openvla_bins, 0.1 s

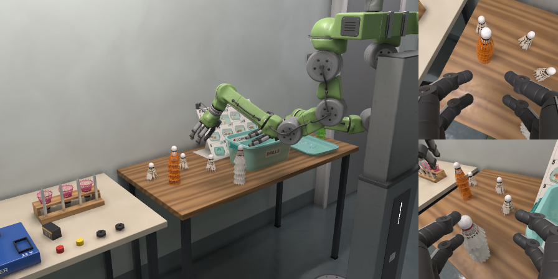R 199 -2 1814, -87 38 33, 27 -20 94, 72, tips 18 -44 147, 18 44 147, -18 44 146, -18 -44 147. L -44 -8 1703, -45 72 53, 52 -28 81, 42, tips 19 29 146, 18 -29 147, -18 -29 146, -18 29 147. Base. Camera 791, -1 -95 -32

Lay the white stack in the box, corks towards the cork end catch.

130 140 129 132 116 132 145 128 128 128 128 128 128 128 128 128 128 128 128 128 128 128 128 128 128 85 128 128 128 128 128 128 128 128 128 128 128 128 128 128 128
